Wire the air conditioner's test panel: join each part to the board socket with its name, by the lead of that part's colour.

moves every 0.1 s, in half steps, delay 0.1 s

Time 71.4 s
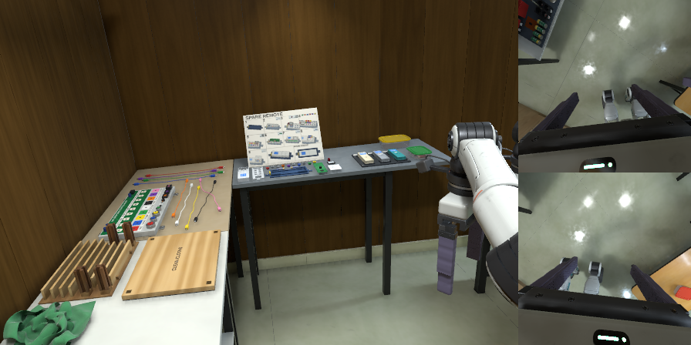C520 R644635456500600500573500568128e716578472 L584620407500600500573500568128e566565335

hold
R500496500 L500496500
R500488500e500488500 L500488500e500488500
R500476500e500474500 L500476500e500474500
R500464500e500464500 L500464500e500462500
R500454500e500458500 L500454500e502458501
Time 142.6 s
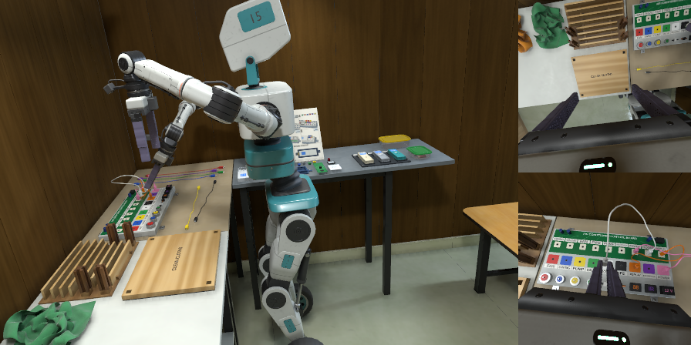C520 R361643627440579492495506600010e414563702 L408577525500600500495500600128e470541497

R484568506507492519500
R495546504
R499526502501498503500
hold
hold
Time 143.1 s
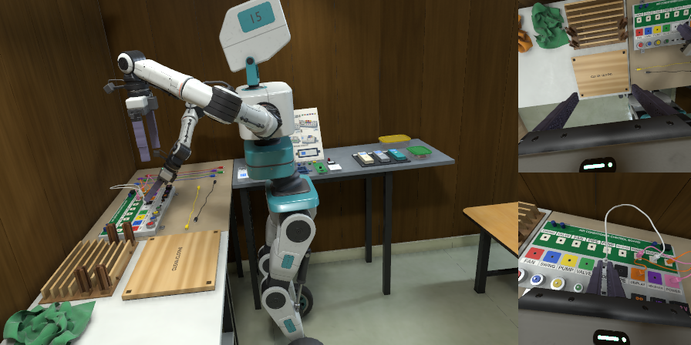C520 R357657628431572492488500599010e414574700 L408577525500600500495500600128e470541497

hold
R500500500
hold
hold
hold
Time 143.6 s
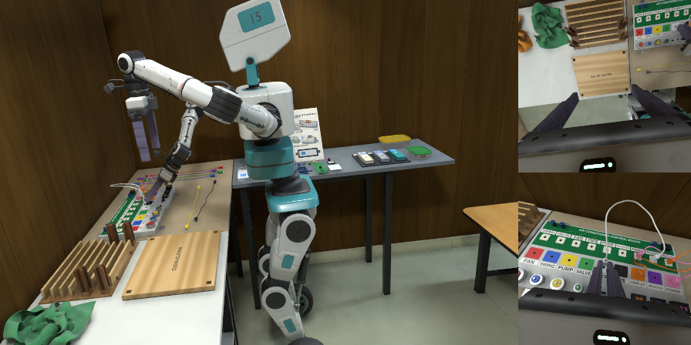C520 R357656628431572492488500599010e414574700 L408577525500600500495500600128e470541497

R500508500
R500516500501502498500
R500518500
R500514500e500504493
R500514500e500504493
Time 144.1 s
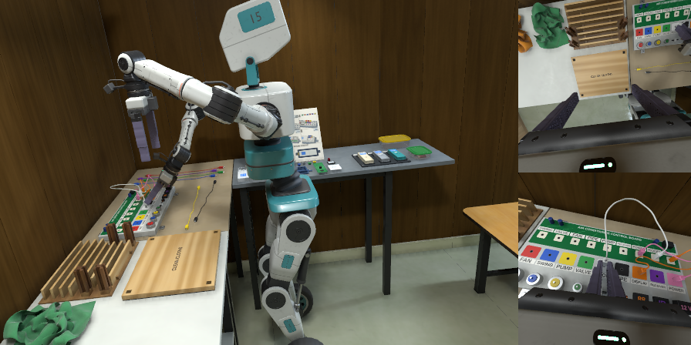C520 R357660628431572493489500599010e414576699 L408577525500600500495500600128e470541497

R502518501e499504494
R503524502500500496500e499508497
R505530503
R507536504503500492500
R508542505502500489500
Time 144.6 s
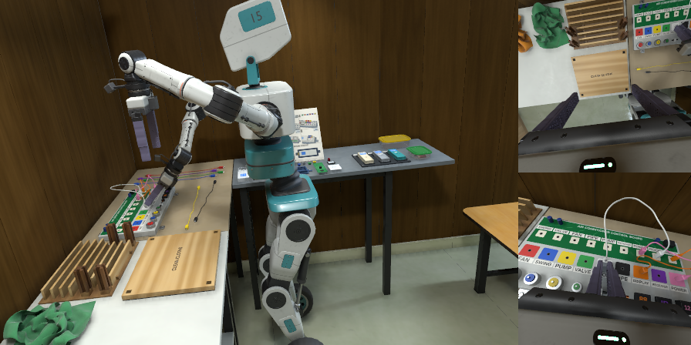C520 R357661628430571493489500599010e414577698 L408576525500600500495500600128e470540497

R507538507
hold
hold
R503520502502500494500
R500506500501500498516
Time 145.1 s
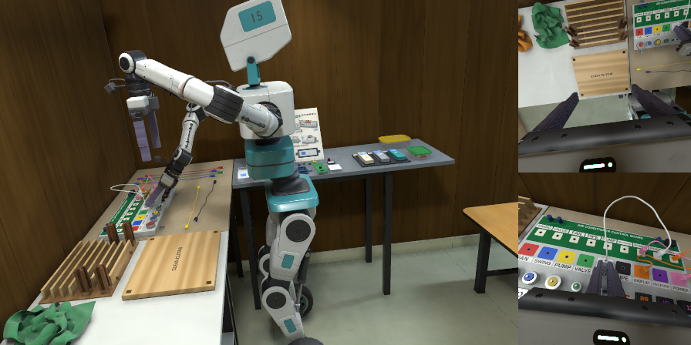C520 R357662628430571492489500599010e414578698 L408577525500600500495500600128e470540497

R500502500500500500500
hold
hold
hold
hold
R502496501
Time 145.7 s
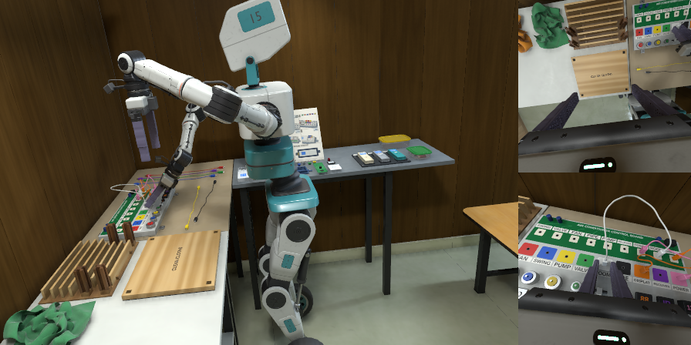C520 R357662628430571493489500599026e414578698 L408577525500600500495500600128e470540497

R513482501503498499500
R526462505504496500500e500466512
R540432516510488499500e502440527
R546410532518480497500e510418540
R531404551531468496500
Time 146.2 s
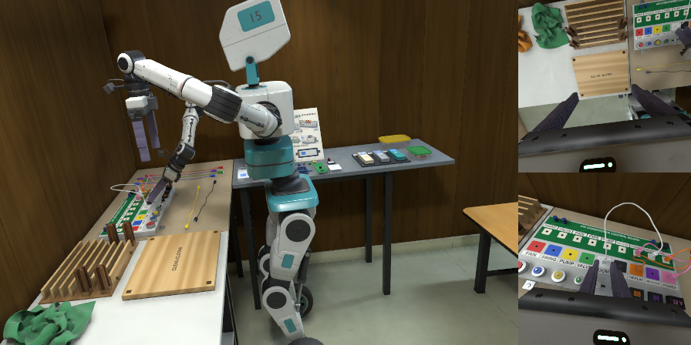C520 R363654629430571492485496599026e414571701 L408577525500600500495500600128e470540497

R509414568541456495500
R483434575544452495500
R462454578545452493500e540430549
R448470576545452493500e532460539
R443480573544452495500e525482535
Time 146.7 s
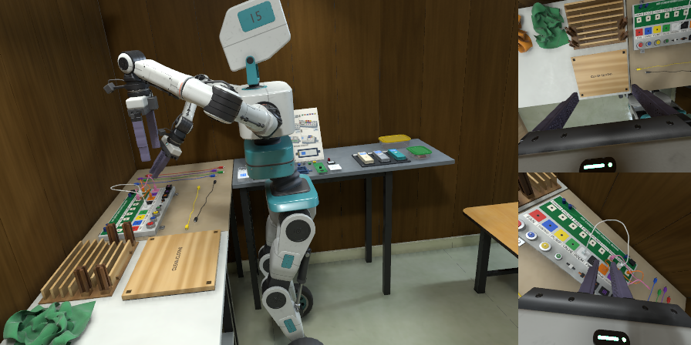C520 R361632649437577493445462575026e424546719 L408577525500600500495500600128e470540497

R441490574542452494500e517500530
R439494573543452497500e511508524
R442498572543452499500e508518522
R445502574546450499500e505518518
R446504577548448500500e505518515
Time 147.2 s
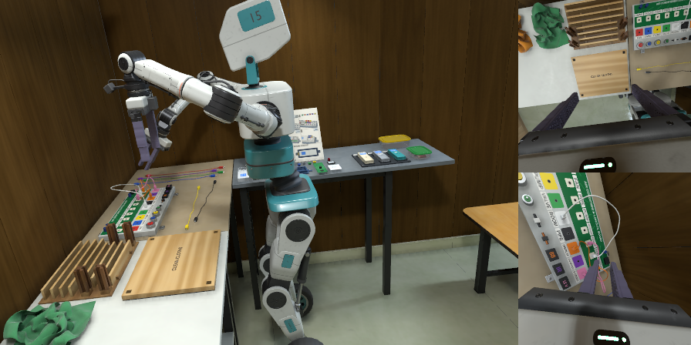C520 R345630669442582497420445524026e428549726 L408577525500600500495500600128e470540497

R446510580550444504500e504526517
R449516583552440505500
R452522586553436506500e508528522
R456530586557434508500e510538525
R463540588558432509500e513540528
